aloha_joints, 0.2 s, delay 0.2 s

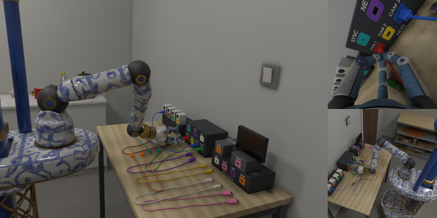R joints 16 66 29 119 5 -76 152, 642 72 38, 96 -1 -29, -29 -1 -96, 0, tips 0 -5 146, 6 5 147, -8 6 147. Torso joints 513. Base. Camera 59 -1050 547, 38 88 -27, 92 -39 4
[0.276, 1.152, 0.510, 2.085, 0.094, -1.329, 2.650, 0.00, 0.000, -0.005, 0.146, 0.006, 0.005, 0.147, -0.008, 0.006, 0.147, 0.513, 0.000, 0.000, 0.000]

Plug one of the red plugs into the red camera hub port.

[0.279, 1.153, 0.511, 2.104, 0.090, -1.349, 2.650, 0.00, 0.000, -0.011, 0.146, 0.007, 0.005, 0.145, -0.008, 0.004, 0.145, 0.513, 0.001, 0.000, 0.000]
